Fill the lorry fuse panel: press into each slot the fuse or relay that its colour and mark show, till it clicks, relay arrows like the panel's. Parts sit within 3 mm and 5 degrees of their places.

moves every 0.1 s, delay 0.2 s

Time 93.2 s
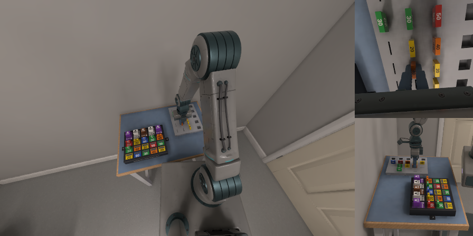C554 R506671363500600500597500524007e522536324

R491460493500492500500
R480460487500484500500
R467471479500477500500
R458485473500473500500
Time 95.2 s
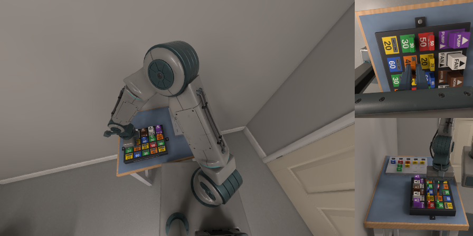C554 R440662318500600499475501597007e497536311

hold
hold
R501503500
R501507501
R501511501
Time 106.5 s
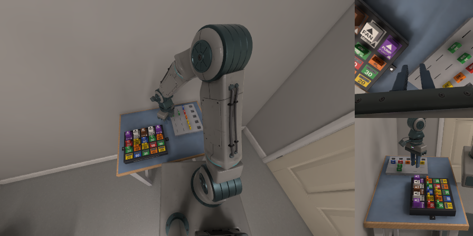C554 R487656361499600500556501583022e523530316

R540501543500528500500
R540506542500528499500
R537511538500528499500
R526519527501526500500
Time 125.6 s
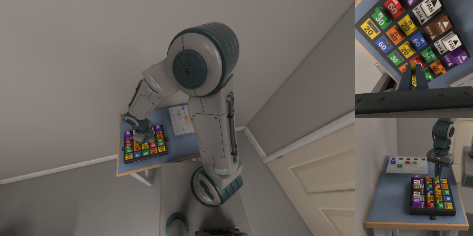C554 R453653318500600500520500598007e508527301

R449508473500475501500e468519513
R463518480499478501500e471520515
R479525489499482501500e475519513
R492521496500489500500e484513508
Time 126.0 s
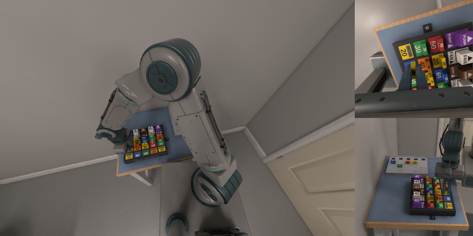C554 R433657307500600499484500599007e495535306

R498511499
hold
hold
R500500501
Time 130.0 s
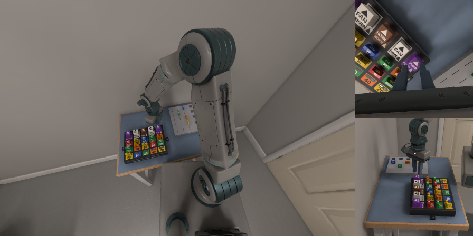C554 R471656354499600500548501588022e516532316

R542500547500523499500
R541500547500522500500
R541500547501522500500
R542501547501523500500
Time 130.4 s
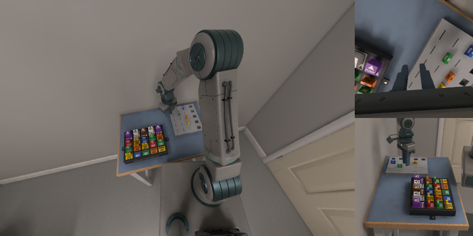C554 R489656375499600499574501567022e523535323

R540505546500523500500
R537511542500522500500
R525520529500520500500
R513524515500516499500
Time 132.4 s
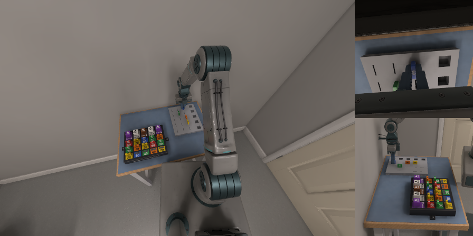C554 R508672399500600500597500525007e526549340

hold
R500485500
R499470498500499500500
R493459489500494500500
R485459479500488500500
R475470467500483500500
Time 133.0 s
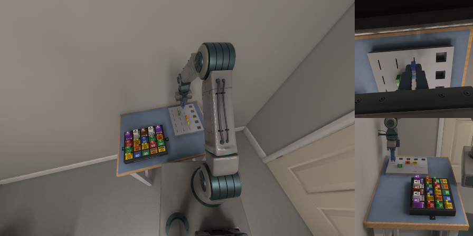C554 R507661397499600500596501528007e527543334

R467485457500479500500
R464496454499477500500
R463499453499477499500
R463500452500477500500
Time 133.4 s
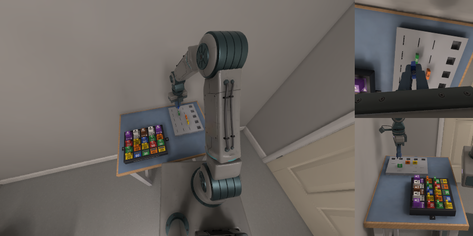C554 R495653380500600500584500554007e525534323

R463500452500477500500
R464500452499478500500
R463500453499478500500
R463500453500477500500
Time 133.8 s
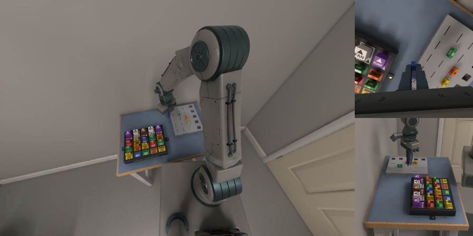C554 R480653360500600500561500579007e520530315

R463500452500477500500
R463500452500477501500
R464500453499477501500
R464500453499478500500
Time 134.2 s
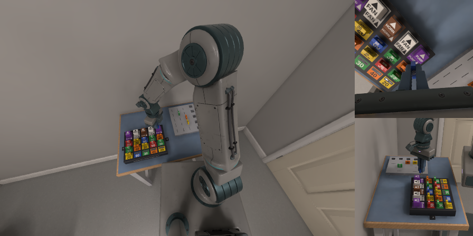C554 R464653339500600500531500595007e514528308

R463501452500478500500
R463503452500477500500
R466507455500478500500
R475518468499480500500
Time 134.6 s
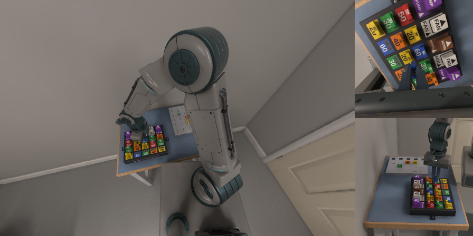C554 R449653319500600500498500600007e506529305

R485525482499484500500
R494521493500491501500
R498511498500497501500
hold
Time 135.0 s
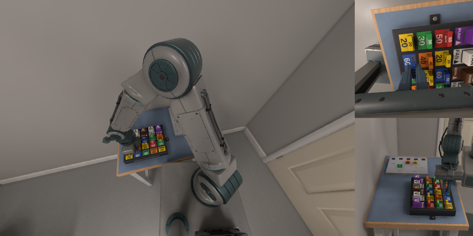C554 R442662309500600499475501597007e497534306

hold
hold
R501500500
hold
R501503500
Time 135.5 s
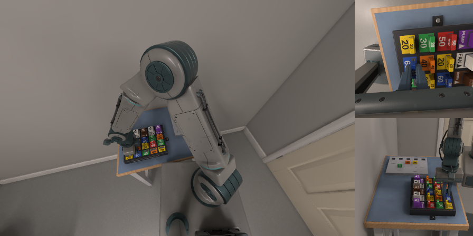C554 R442663309500600499475501597007e496534307

R501507500
R501510500
R500512501
R500514500
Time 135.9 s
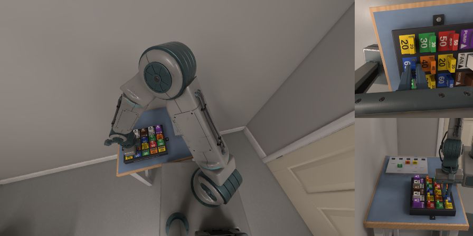C554 R442665309500600499475501597007e495535308

R500515500
R500515500
hold
hold
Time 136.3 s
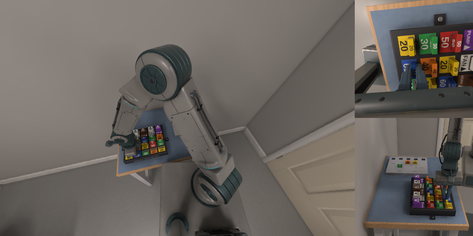C554 R442667309500600500475500597007e493537309

R501505500
R501500500
R501499500
hold
hold
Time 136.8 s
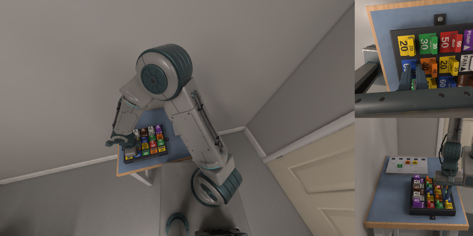C554 R442667309500600499475501597007e494536308

R501499500500500500512
hold
hold
hold
hold
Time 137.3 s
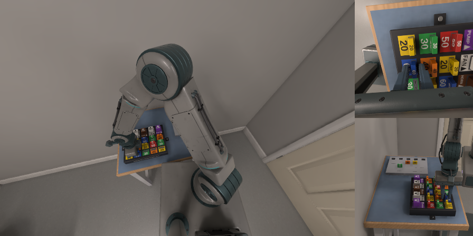C554 R442667309500600499475500597019e494536308

hold
R500485500
R503472504500501500500
R516472520500508500500
R530483538500515500500
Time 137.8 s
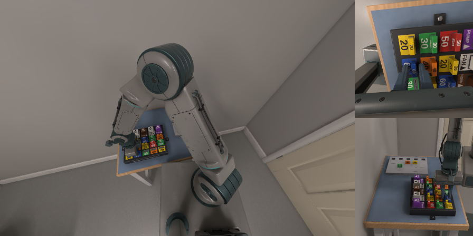C554 R443663309500600499475501597019e498533306

R538492548500522500500
R540497549500527500503
R540500550500529500500
R540501551500529499500
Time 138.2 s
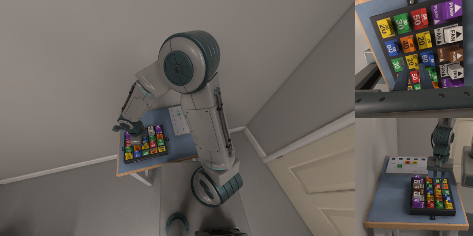C554 R455656325499600500500500600022e510529308

R541500551500529499500
R541500550500529500500
R540500549500529500500
R540500550501529500500
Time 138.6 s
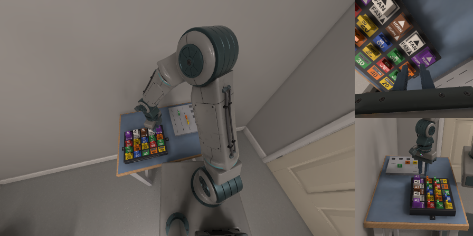C554 R471656347500600499542501591022e517530313

R540500550501529500500
R540501549500529500500
R539505548500528499500
R535512544500528499500
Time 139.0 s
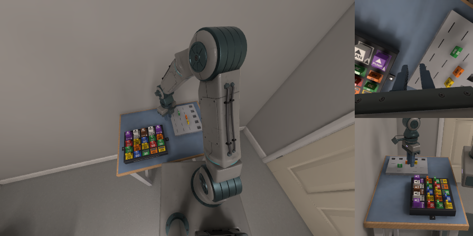C554 R488656368499600500576501565022e522533320

R524520531500525500500
R513524517501520500500
R505516506501512500500
hold
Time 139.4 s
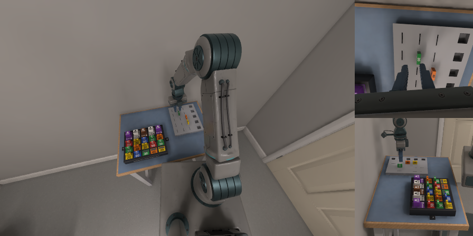C554 R500662384500600499595501531022e523540330

R500500500
hold
hold
hold
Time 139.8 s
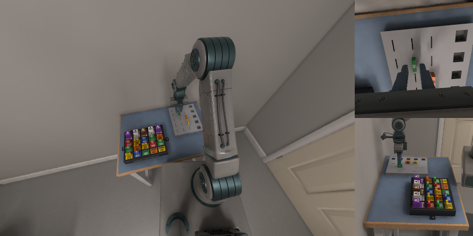C554 R501665385500600500597500524022e523541331

R500508499
R500516500
R500517500
R500511500500501500500
R500505500
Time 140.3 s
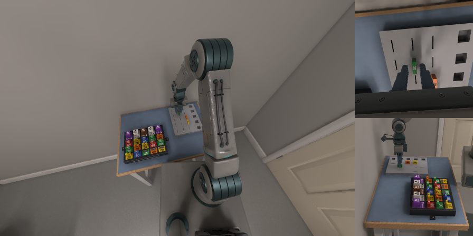C554 R501669385500600500597500525022e522543333

R500502500
hold
R501500500500500500477
hold
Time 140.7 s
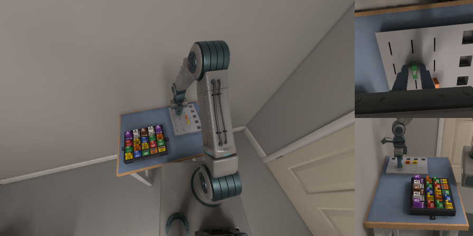C554 R501672385500600500597500524022e521544334

R500500500
hold
hold
hold
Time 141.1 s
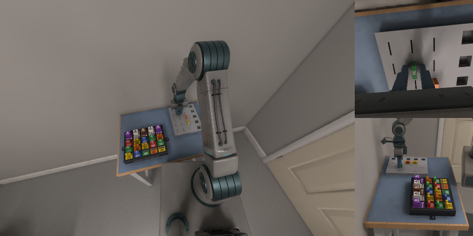C554 R501672385500600500597500524009e521544334

hold
hold
R500485500e506492493
R499470498500498500500
R493459489500492500500
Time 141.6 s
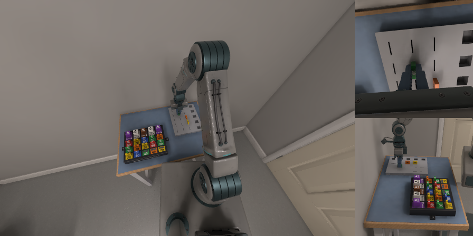C554 R501670385500600500597500524007e522543333

R486459478500485500500
R476470465500478500500
R470485455500473500500
R467495450500471499500
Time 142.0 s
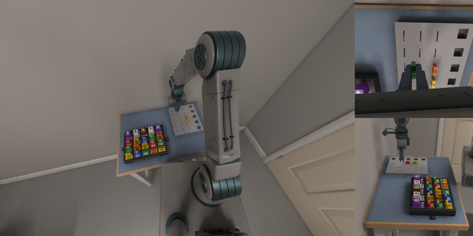C554 R495654376499600500590500543007e524533321

R465499449499471500500
R466500449499471500500
R466500450500471500500
R466500450500471500500
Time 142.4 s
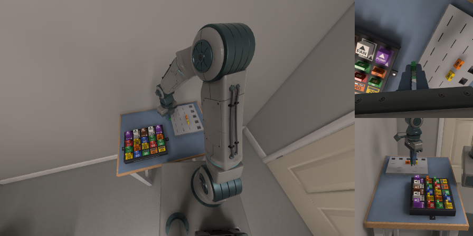C554 R481653355500600500564500577007e521528311

R466500449499471500500
R466500449499471500500
R465501450499471500500
R466504450500471500500
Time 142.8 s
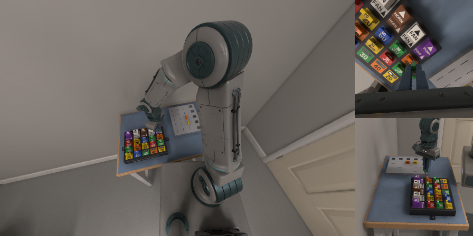C554 R467653333500600500526500597007e516526305

R468508453500472501500
R477518465499475501500
R486525480499480500500
R494521492500488500500
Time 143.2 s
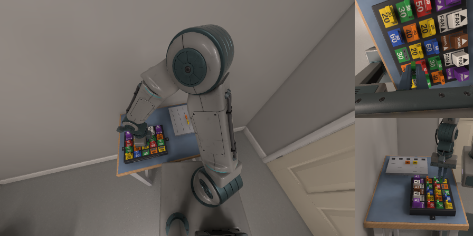C554 R455657314500600500485500599007e508528304

R498511498
R501504500
R501501501
hold
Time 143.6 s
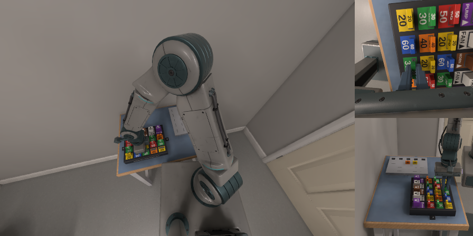C554 R453663312500600500475500597007e503531307

hold
hold
R500503500
R501507500
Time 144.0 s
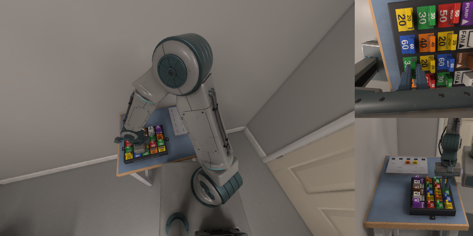C554 R453663312500600500475500597007e503531307

R501510500
R500512500
R500514500
R500515500
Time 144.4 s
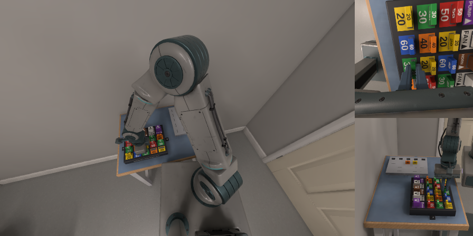C554 R453666312500600500475500597007e500533308

hold
hold
R500505500
R500500500
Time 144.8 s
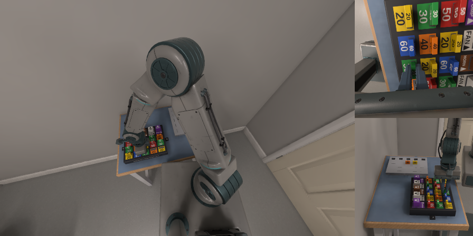C554 R453667312500600500475500597007e499533309

R500499500
hold
hold
R500499500500500500512
hold
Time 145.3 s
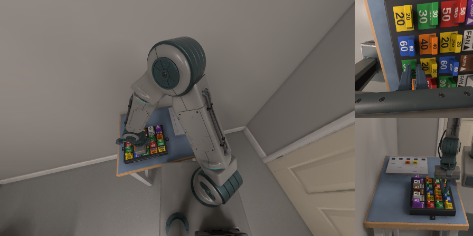C554 R454667312500600500475500597007e500533308

hold
hold
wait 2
R501485500
R504472503500501500500
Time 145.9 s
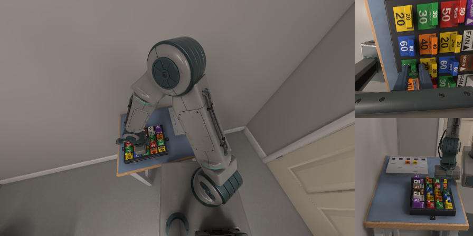C554 R453667312500600500475500597019e500533308

R517473517500508500500
R531483532499515500500
R539492541499522500500
R542497542500527500503
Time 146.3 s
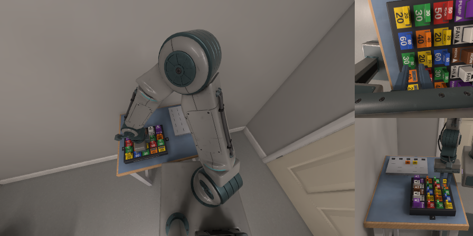C554 R458657317500600500482500598019e511528305

R541500542500529500500
R541501543500529500500
R542500543500529499500
R542500542500529499500
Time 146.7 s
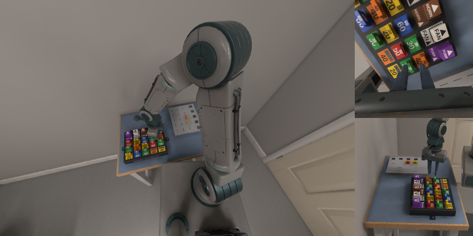C554 R475656335499600499521501598022e520526307

R541500542501529500500
R541500542501529500500
R541500542500528500500
R541501542500528500500
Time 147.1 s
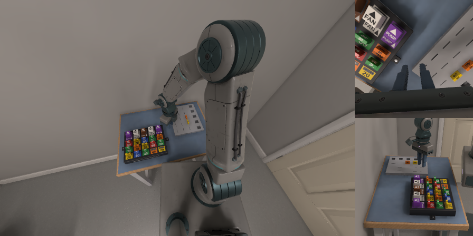C554 R492656353499600500560501580022e526528312

R540506541500529499500
R537511538500528499500
R526519527500525500500
R514524515501521500500
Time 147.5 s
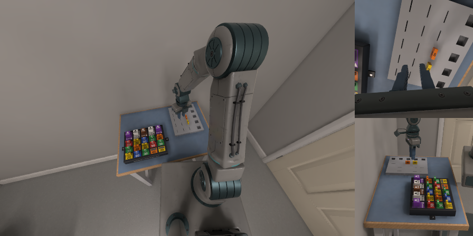C554 R509658371500600499588501548022e530532321

R504517505501512499500
R500506501
hold
hold
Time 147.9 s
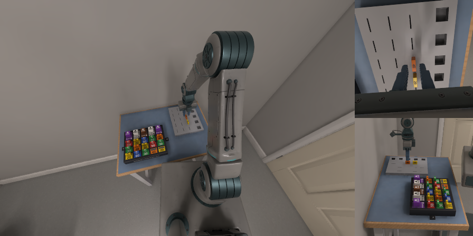C554 R514665377500600500597500525022e529536326

R500508500
R500516500
R500517500
R500511500
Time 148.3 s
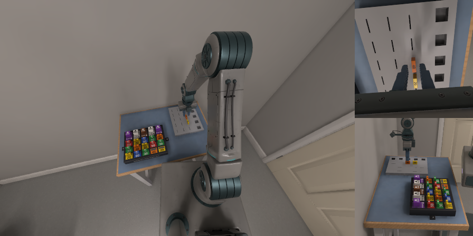C554 R514667377500600500597500525022e529538329

R500505499
hold
hold
R500500500500501500477
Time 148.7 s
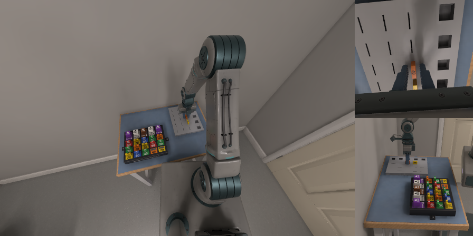C554 R514671377500600500597500525022e528539330

hold
hold
hold
hold
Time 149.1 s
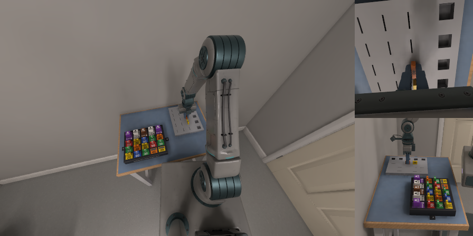C554 R514671377500600500597500524007e528539330

hold
R500485500
R498470498500498500500
R491458489500491500500
R482458477500482500500
R471471464500474500500
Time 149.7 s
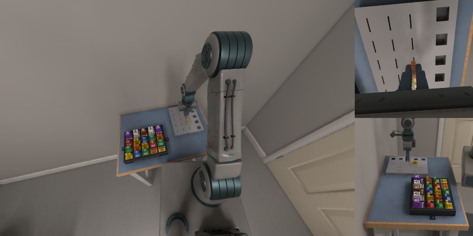C554 R513661375500600500596500529007e529533322

R463486455499469500500
R459496452499467500500
R459499451499467500500
R459500449500466500500
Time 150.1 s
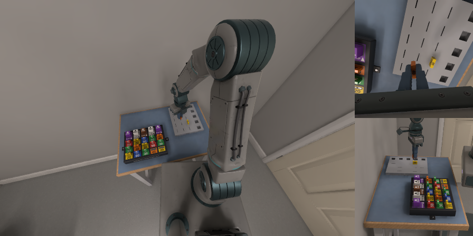C554 R499653357500600500575500566007e527526309

R458501450500466501500
R458500450499467501500
R459501450499467500500
R459503451500467500500
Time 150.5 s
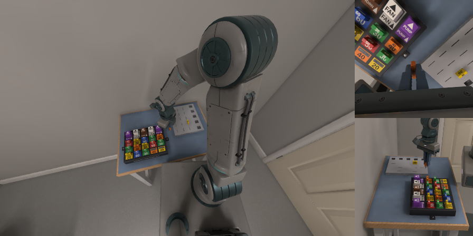C554 R482653336500600500534500594007e522524302

R461508454500467500500
R472518466499471500500
R484526480499476500500
R493521492499486501500
